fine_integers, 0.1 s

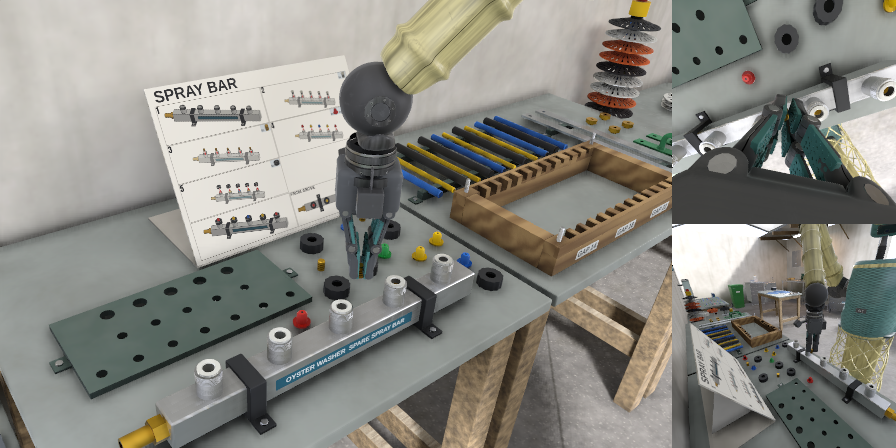R 668 -54 133, 0 -1 -100, -76 -66 1, 6. Base. Camera 273 530 613, 52 -68 -52, -77 -63 6
66824,-5395,13277,28510,-13010,12,600,0,0,0

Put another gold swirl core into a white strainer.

66311,-3453,13456,28434,-13360,-119,37,0,0,0
